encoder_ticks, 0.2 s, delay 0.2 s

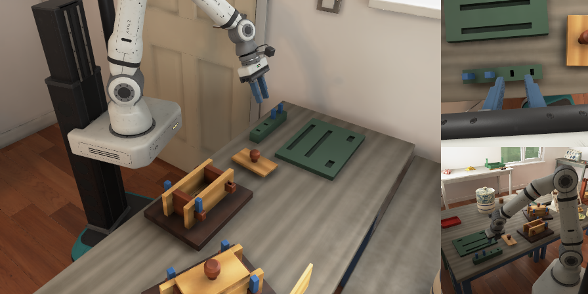R joints -27 8 126 -32 33 68, 493 146 141, 40 -12 -91, -28 -96 1, 31. Torso joints 409. Base. Camera 740 -938 723, -28 76 -58, 94 35 0
1745,2134,3479,1682,2418,2824,31,409,0,0,2048

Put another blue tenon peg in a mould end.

1688,2231,3424,1627,2404,2936,31,409,0,0,2048
